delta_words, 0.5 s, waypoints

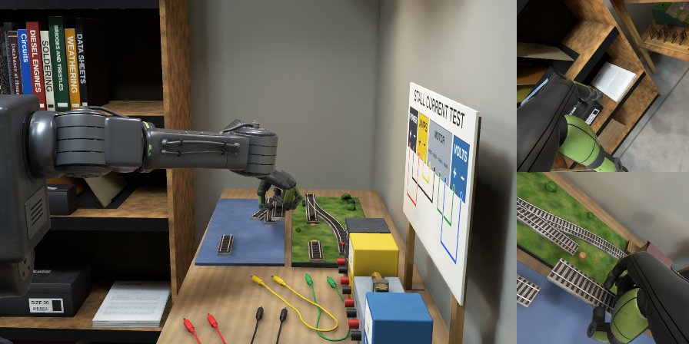R 50 442 1396, 0 100 2, 100 0 -5, 16, tips 17 25 107, 17 67 108, 7 44 63, -10 41 57, -21 41 51. L -563 400 1319, 0 100 0, -42 -1 -91, 96, tips 15 12 123, 21 -106 124, 4 -106 125, -12 -107 122, -28 -104 102. Base. Camera 509, 0 24 97, 100 0 0

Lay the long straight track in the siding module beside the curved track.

R right 84 down 34 near 17 tipaway 1 close 15t500505499i501495498m500500500r499501499l500501499 L right 0 tipaway 0t500500500i500500500m500500500r500500500l500500500 B500500500
